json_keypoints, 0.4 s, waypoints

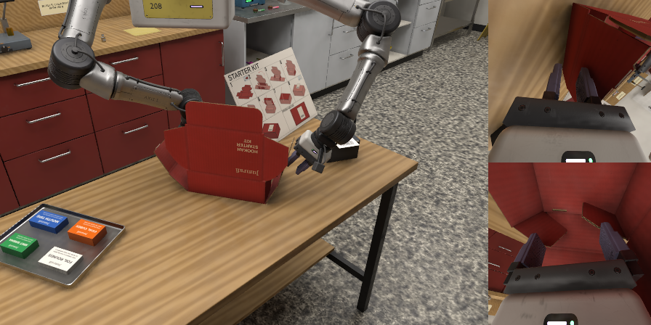R 248 60 93, -12 0 -99, 99 2 -12, 93. L 311 369 103, -10 -61 -79, -13 -78 61, 27. Base. Camera 1319 316 740, -84 -8 -53, -10 100 0
{"right": {"points": [263.4, 59.7, 211.8, 192.3, 58.8, 99.8, 304.6, 61.0, 85.7]}, "left": {"points": [323.2, 442.1, 197.9, 307.6, 350.9, 117.8, 314.0, 387.7, 88.7]}, "base": [0.0, 0.0, 0.000]}

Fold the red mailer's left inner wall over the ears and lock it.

{"right": {"points": [268.1, 62.1, 203.3, 212.3, 69.3, 88.1, 301.7, 57.5, 79.6]}, "left": {"points": [323.0, 442.3, 197.8, 307.3, 351.1, 117.7, 313.7, 388.0, 88.6]}}
